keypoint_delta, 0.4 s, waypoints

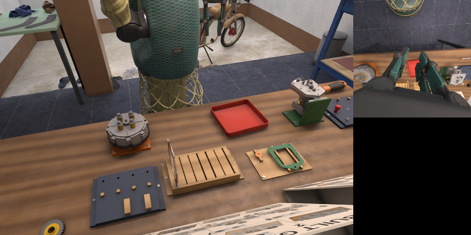R 113 264 769, 1 100 1, 99 -1 -12, 28. Base. Camera 529, -3 65 76, 100 4 0

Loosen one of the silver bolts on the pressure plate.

R373523403504500524494501474 B500500500
